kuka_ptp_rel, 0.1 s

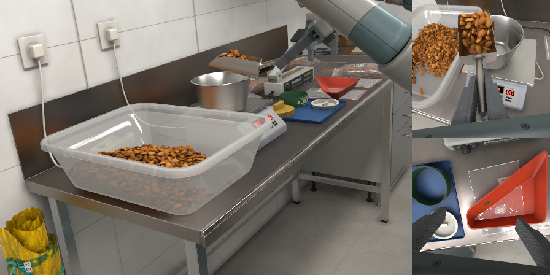R joints 107 23 -96 55 -78 100 -148, 762 -231 169, 0 0 -100, 0 -100 0, 128. L joints 139 33 -113 137 -94 101 -49, 519 254 249, 60 49 -64, 63 -78 -1, 14. Torso joints 585. Base. Camera -396 1210 508, 76 -56 -33, -61 -78 -10

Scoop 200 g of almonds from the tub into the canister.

L: PTP_REL {A1 0.00, A2 0.01, A3 1.18, A4 -2.32, A5 2.30, A6 -0.78, A7 -1.78}
L: GRIP(0.0)
